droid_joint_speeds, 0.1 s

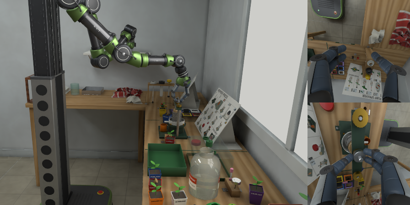R joints -20 39 50 -6 -61 -166, 672 -8 1027, -21 -3 -98, -97 -14 22, 23, tips 0 -21 146, 12 19 147, -12 20 147. L joints 45 7 127 -29 -102 -147, 335 542 1195, 0 0 -100, -3 100 0, 60, tips 0 39 145, 12 -38 147, -12 -38 146. Torso joints 836. Base. Camera 490 -1621 1451, 2 96 -27, 100 -1 3

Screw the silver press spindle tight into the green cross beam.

[-0.04, 0.03, -0.05, -0.75, -0.29, 1.76, 0.94, 0.000, 0.081, -0.029, 0.000, -0.062, -0.019, 0.000, -0.059, -0.017, 0.00, 0.00, 0.00, 0.00, 0.00, 0.00, 0.52, 0.000, 0.000, 0.000, 0.000, 0.000, 0.000, 0.000, 0.000, 0.000, 0.000, 0.000, 0.000, 0.00]
